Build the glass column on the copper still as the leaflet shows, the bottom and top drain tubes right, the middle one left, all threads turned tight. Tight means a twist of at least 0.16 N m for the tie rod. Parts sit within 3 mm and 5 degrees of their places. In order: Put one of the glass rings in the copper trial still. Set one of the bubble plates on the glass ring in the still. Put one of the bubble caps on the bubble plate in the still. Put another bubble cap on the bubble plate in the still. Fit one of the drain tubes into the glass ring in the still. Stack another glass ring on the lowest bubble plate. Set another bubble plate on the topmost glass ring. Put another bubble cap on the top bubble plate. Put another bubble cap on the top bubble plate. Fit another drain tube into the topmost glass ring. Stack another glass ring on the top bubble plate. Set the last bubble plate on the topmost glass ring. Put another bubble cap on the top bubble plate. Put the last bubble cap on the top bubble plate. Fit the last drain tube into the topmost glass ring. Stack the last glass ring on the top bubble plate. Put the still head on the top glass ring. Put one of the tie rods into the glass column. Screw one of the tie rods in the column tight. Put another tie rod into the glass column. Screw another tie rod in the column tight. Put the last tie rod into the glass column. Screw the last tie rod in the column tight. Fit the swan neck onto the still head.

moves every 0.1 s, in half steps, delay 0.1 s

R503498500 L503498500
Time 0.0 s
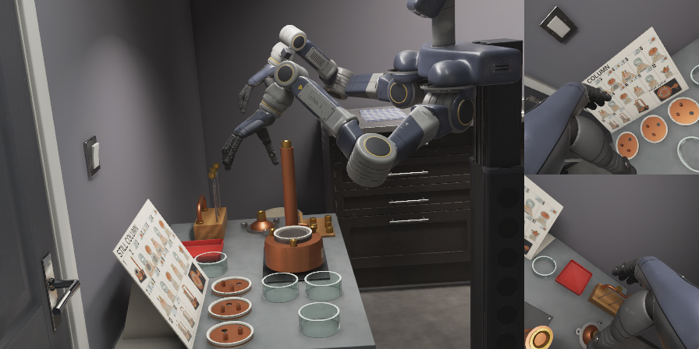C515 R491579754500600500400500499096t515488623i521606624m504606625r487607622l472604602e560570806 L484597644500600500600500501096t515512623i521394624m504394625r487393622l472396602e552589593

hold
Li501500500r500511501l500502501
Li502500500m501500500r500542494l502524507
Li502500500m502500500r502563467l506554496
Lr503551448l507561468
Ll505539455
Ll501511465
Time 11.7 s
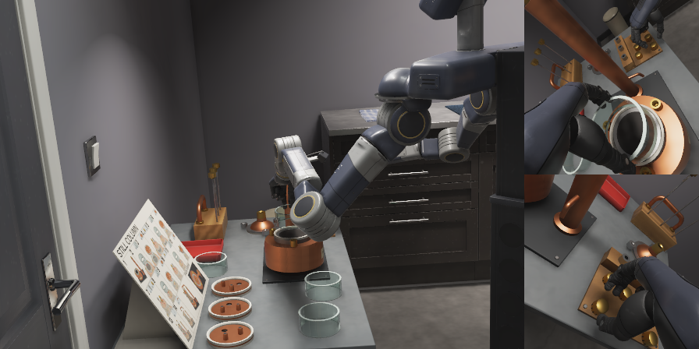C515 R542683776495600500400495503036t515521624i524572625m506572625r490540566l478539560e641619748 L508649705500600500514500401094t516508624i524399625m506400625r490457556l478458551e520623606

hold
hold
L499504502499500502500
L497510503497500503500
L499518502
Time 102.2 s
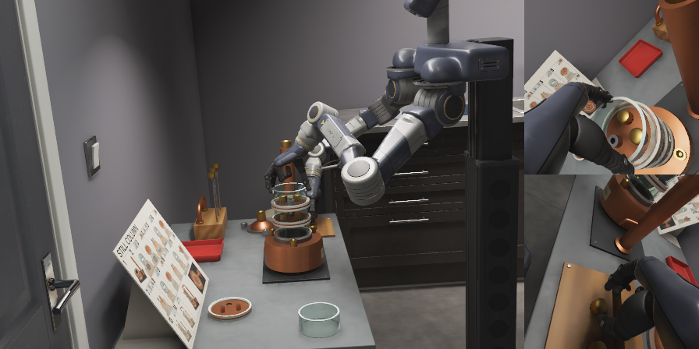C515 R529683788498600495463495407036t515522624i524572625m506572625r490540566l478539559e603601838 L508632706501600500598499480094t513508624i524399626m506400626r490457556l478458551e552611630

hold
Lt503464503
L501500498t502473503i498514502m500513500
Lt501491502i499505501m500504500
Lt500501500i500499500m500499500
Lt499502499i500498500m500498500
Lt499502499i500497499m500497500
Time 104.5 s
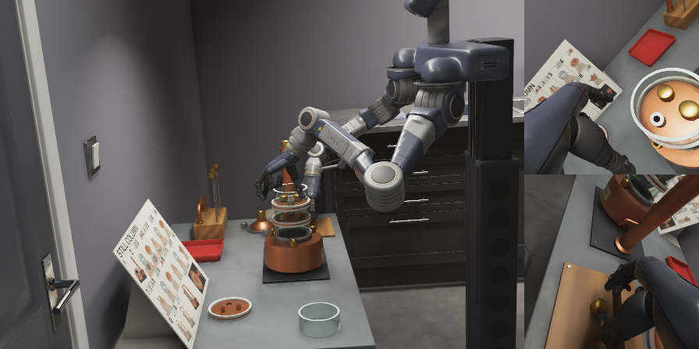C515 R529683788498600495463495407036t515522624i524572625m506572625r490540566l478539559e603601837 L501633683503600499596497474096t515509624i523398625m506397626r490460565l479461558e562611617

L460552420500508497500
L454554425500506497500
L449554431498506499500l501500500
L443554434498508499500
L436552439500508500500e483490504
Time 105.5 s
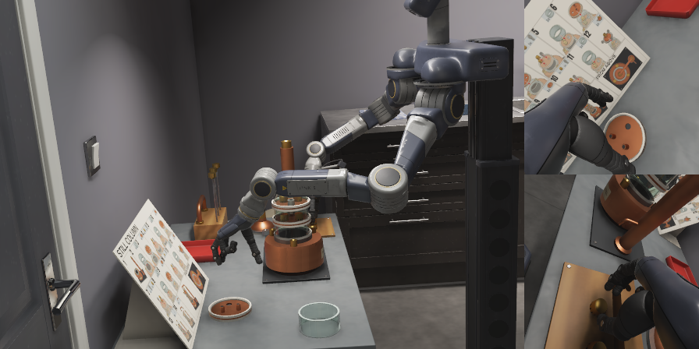C515 R529683788498600496463495407036t515522624i524572625m506572625r490540566l478539559e603601837 L468665647507600498592492461096t515509624i523398625m506397626r490460566l479461560e564612616

L452570473499504502500
L469568481499502502500
L487552494
L499532502
L502516501
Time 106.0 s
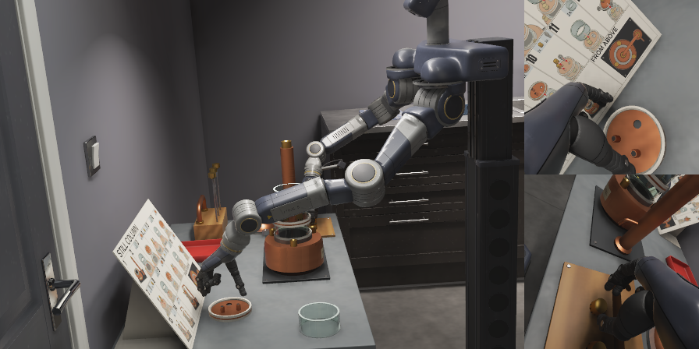C515 R529683788498600496463495407036t515522624i524572625m506572625r490540566l478539559e603601837 L459682642508600497591492458096t515509624i523398625m506397626r490460566l479461560e553611629

hold
hold
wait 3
L504496501
hold
hold
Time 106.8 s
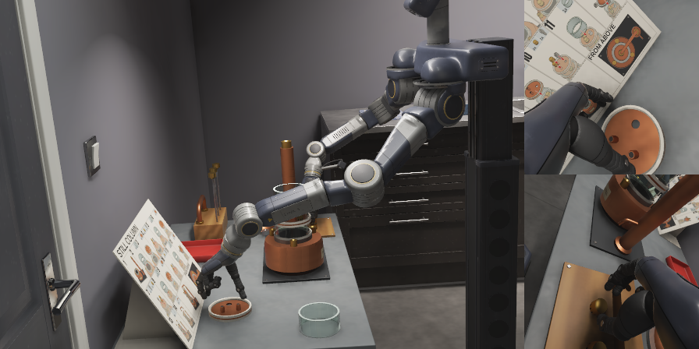C515 R529683788498600495463495407036t515522624i524572625m506572625r490540566l478539559e603601837 L459683642507600497591492458096t515509624i523398625m506397626r490460566l479461560e553612630

hold
L503506500
L501514498
L501522498
L503528500499500502500
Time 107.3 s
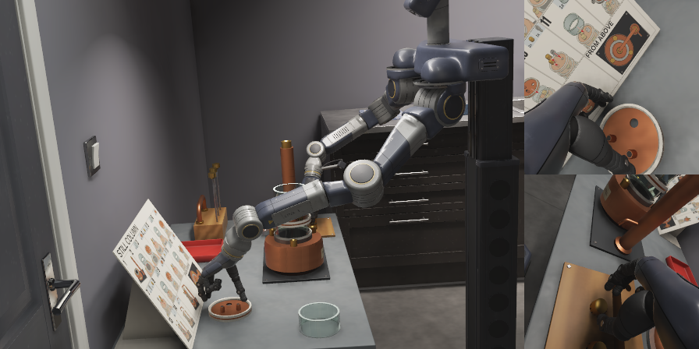C515 R529683788498600496463495407036t515522624i524572625m506572625r490540566l478539559e603601838 L459686642507600497591492458096t515509624i523398625m506397626r490460566l479461560e552612631

L504526498
L504516498
L503506500
hold
hold
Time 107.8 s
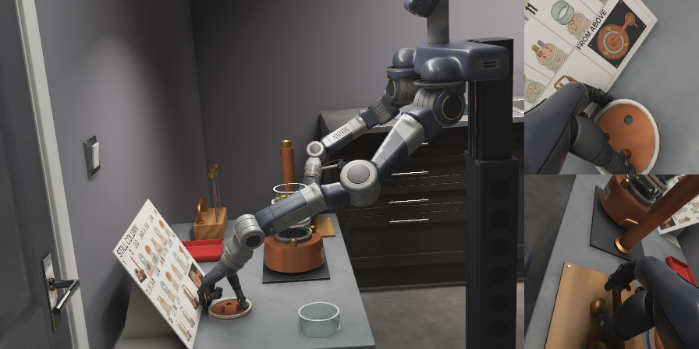C515 R529683788498600496463495407036t515522624i524572625m506572625r490540566l478539559e603601837 L459691642507600497591492458096t515509624i523398625m506397626r490460566l479461560e551613635

Lt500495501i500502500m500503500
Lt500494501i500510500m500511500
Lt500495500
Lt500501500i500504499m500504500
Lt500496501i500496500m500499500
Lt501487502i500499501m500502499r500500498l500500498
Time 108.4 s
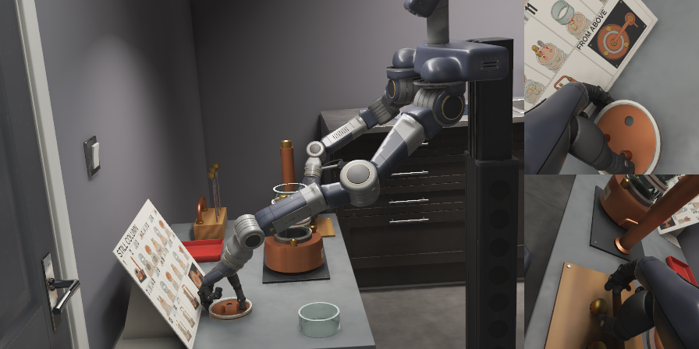C515 R529683788498600495463495407036t515522624i524572625m506572625r490540566l478539559e603601837 L458691642507600497591492458087t515507624i523405625m506405626r490460566l479461560e551613635

Lt501480503i500505502m500507500r500500497
Lt500481502i500508502m500510500l501500497
L502496501i499509501m500512500r500500497
L502486501i499508501r500500497l501499497
L502468501
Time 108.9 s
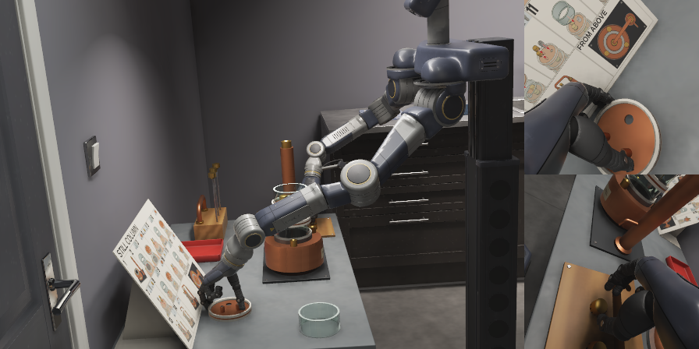C515 R529683788498600496463495407036t515522624i524572625m506572625r490540566l478539559e603601837 L459691642507600497591492458084t515502625i524403627m506404626r490460563l479461557e551613635

L504438501r500500497l500500498e512488461
L505410504l500500498e513478453
L507396511501502498500e508472460
L507390516r500499497l500499498e504470467
L509392526500502500500e500468472
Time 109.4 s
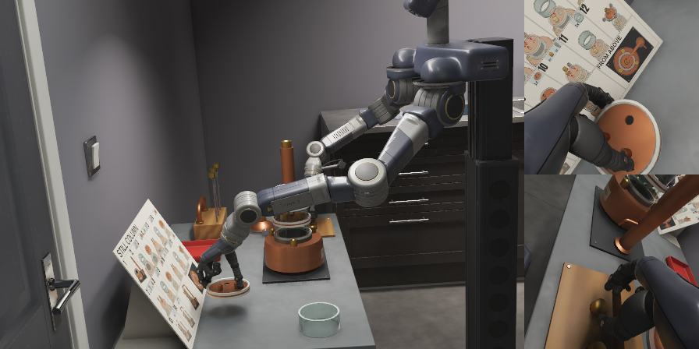C515 R529683788498600496463495407036t515522624i524572625m506572625r490540566l478539559e603601838 L459673643507600497590492458083t515502625i523403626m506404626r490460559l479460553e555610624

L512394536500502500500
L516402550500504500500
L518410562501504498500i500507501r500499499l500499499
L522424576500504497500
L526436587500506500500e481474507
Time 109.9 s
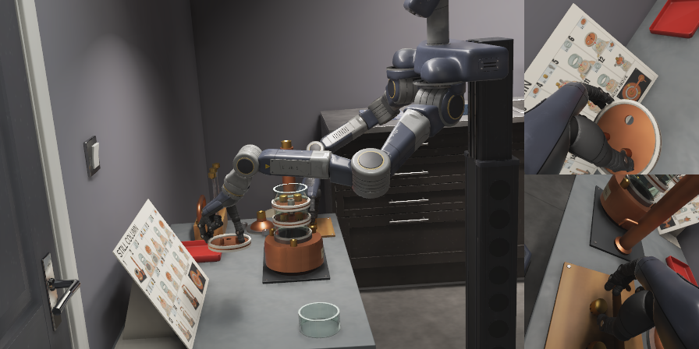C515 R529683788498600496463495407036t515522624i524572625m506572625r490540566l478539559e603601838 L462646655507600496589492455083t515502625i523403626m506404626r490459557l478459551e554602619

L533446591500506500500r499498499e482478509
L540450589501506498500e483486514
L549450585501508498500e484484513
L557448582500508500500e485482511
L566450574500506500500e488484508
